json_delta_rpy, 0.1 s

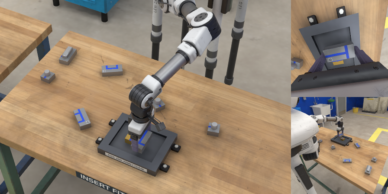R 800 255 77, -1 0 -100, 99 17 -1, 87. Base. Camera 1675 896 1452, -56 -40 -73, -59 81 1

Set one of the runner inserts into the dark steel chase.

{"arm": {"position": {"x": -0.3, "y": 0.2, "z": -2.5}, "grip": 0.68}}
